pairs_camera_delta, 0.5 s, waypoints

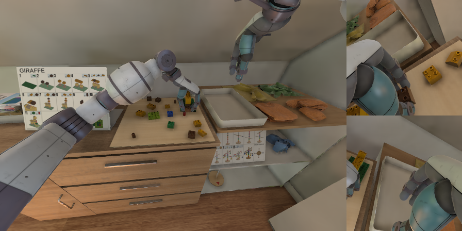R 229 -153 413, 0 81 59, 21 -58 79, 44, tips 21 26 154, 30 90 155, 5 90 154. L 78 -41 606, -1 81 59, -100 4 -6, 26, tips 22 -33 152, 30 -79 154, 6 -79 154. Base. Camera 1253, 0 -80 -59

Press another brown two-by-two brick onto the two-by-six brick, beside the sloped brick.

R: position x=+1 y=+0 z=+0 rotation rx=+0.0 ry=+0.0 rz=+0.1 grip=+1 index index_x=+0 index_y=+0 index_z=+0 middle middle_x=+0 middle_y=+0 middle_z=+0 | L: position x=+13 y=-100 z=+58 rotation rx=-0.4 ry=+3.7 rz=+3.0 grip=-15 thumb thumb_x=+3 thumb_y=-28 thumb_z=-9 index index_x=+0 index_y=+18 index_z=-6 middle middle_x=+0 middle_y=+9 middle_z=-4 | base forward=+0 left=+0 turn_left=+0.0
